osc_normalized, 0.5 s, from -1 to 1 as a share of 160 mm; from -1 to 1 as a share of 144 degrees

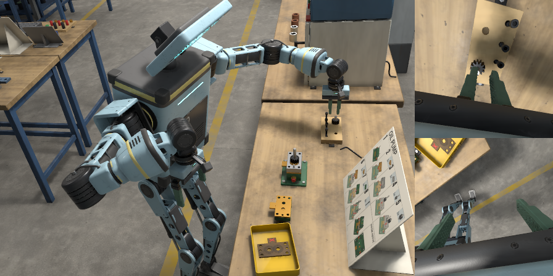R 340 -360 321, 0 0 -100, 0 -100 0, 110. L 496 521 100, 0 -1 -100, -94 -33 1, 22. Base. Camera 956 -1090 1196, -48 65 -59, 85 52 -11

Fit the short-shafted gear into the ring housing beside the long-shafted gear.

[0.000, 0.000, 0.000, 0.000, 0.000, 0.000, -1.00, 0.011, 0.085, -0.091, 0.000, 0.000, 0.000, 0.60, 0.000, 0.000, 0.000]
